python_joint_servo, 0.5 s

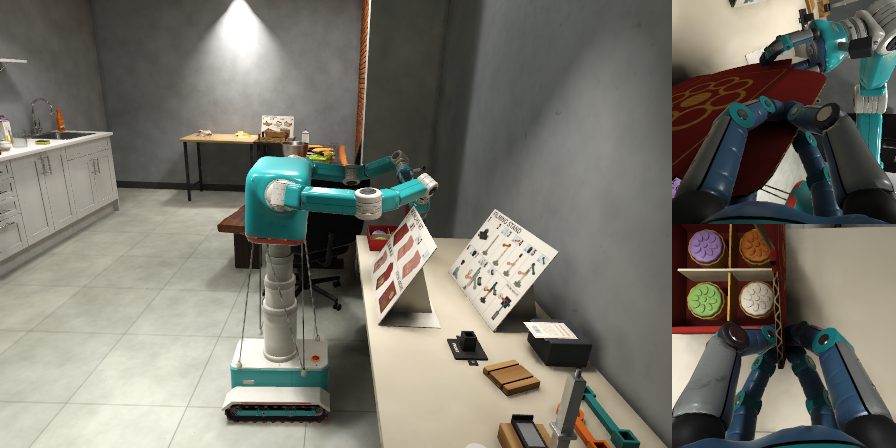R joints 85 43 -64 67 -63 71 -95, 585 -95 174, 2 62 -79, 68 -59 -44, 2, tips 0 -8 122, 6 0 122, 0 7 122, -8 0 123. L joints 72 37 -34 74 -68 66 -17, 578 43 267, 8 -91 -41, 49 -32 81, 1, tips 0 7 123, 7 0 122, 0 -8 123, -7 0 122. Torso joints 387. Base. Camera 180 -1750 700, 4 95 -32, 100 -3 3
right.servo_j([1.488, 0.759, -1.125, 1.169, -1.098, 1.243, -1.656])
right.gripper.move(0.002)
right.move_thumb(0.000, -0.008, 0.122)
right.move_index(0.006, 0.000, 0.122)
right.move_middle(0.000, 0.007, 0.122)
right.move_ring(-0.008, 0.000, 0.123)
left.servo_j([1.251, 0.646, -0.601, 1.284, -1.186, 1.153, -0.302])
left.gripper.move(0.001)
left.move_thumb(0.000, 0.007, 0.123)
left.move_index(0.007, 0.000, 0.122)
left.move_middle(0.000, -0.008, 0.123)
left.move_ring(-0.007, 0.000, 0.122)
torso.move(0.387)
base.move(0.000, 0.000, 0.000)

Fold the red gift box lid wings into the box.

right.servo_j([1.488, 0.760, -1.124, 1.165, -1.095, 1.247, -1.656])
right.gripper.move(0.000)
right.move_thumb(0.000, 0.013, 0.105)
right.move_index(-0.026, 0.001, 0.093)
right.move_middle(0.000, -0.025, 0.093)
right.move_ring(0.025, 0.001, 0.093)
left.servo_j([1.121, 0.704, -0.572, 1.542, -1.338, 0.949, -0.480])
left.gripper.move(0.000)
left.move_thumb(0.000, -0.019, 0.103)
left.move_index(-0.025, 0.000, 0.094)
left.move_middle(0.000, 0.026, 0.093)
left.move_ring(0.025, 0.000, 0.094)
